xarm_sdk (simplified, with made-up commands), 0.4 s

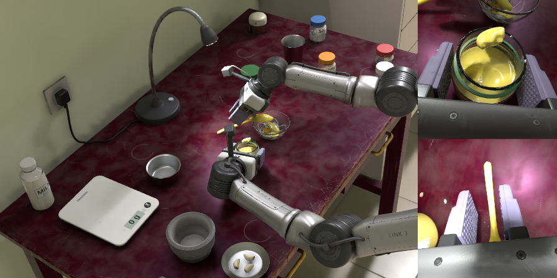R 790 -48 60, 51 38 -77, 46 -88 -13, 28. L 695 65 47, 16 -93 -34, -99 -17 1, 69. Base. Camera 61 1084 1168, 45 -60 -66, -85 -52 -10
right.set_servo_cartesian([790.1, -47.9, 60.2, -170.3, -38.2, 21.5])
right.set_gripper_position(251)
left.set_servo_cartesian([694.8, 64.8, 47.3, 179.1, -70.1, -79.5])
left.set_gripper_position(626)
base.move(0.0, 0.0, 0.0)

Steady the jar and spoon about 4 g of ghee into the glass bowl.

right.set_servo_cartesian([792.2, -46.8, 43.2, -170.2, -38.2, 21.2])
right.set_gripper_position(224)
left.set_servo_cartesian([694.8, 64.9, 47.1, 178.8, -70.1, -79.2])
left.set_gripper_position(599)
base.move(0.0, -0.1, 0.0)
